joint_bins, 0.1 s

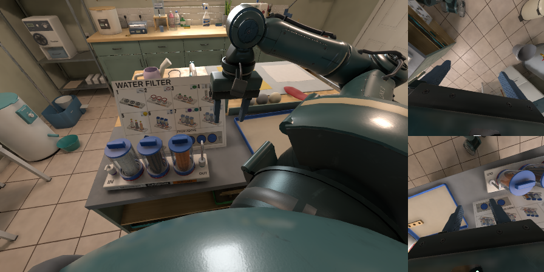R joints 103 92 -81 135 107 -105 85, 274 -344 1134, 1 1 -100, 62 78 2, 60. L joints 141 84 -111 111 -74 115 -150, 330 419 1207, 0 0 -100, 0 100 0, 110. Torso joints 473. Base. Head -45 46. Camera 86 -57 1402, 49 -49 -72, -71 -71 0

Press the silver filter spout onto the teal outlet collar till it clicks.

128 128 128 128 128 128 128 139 128 128 128 128 128 128 128 255 128 128 128 128 128 128
